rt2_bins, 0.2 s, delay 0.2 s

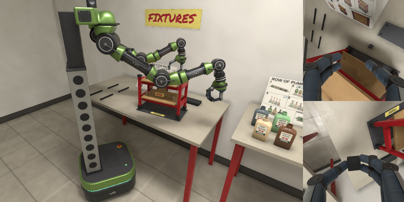R 689 -469 977, -2 37 -93, -34 87 35, 21, tips 0 -18 144, 12 20 146, -12 20 146. L 643 3 1044, -37 33 -87, 71 -50 -49, 51, tips 0 34 145, 12 -34 147, -12 -33 147. Base. Camera -86 -1311 1477, 34 83 -44, 93 -37 1

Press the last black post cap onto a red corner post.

0 128 128 128 128 128 128 244 128 128 128 128 128 128 128 128 128 128 129 128 128 128 128 152 128 128 128 128 128 128 128 128 128 116 150 118
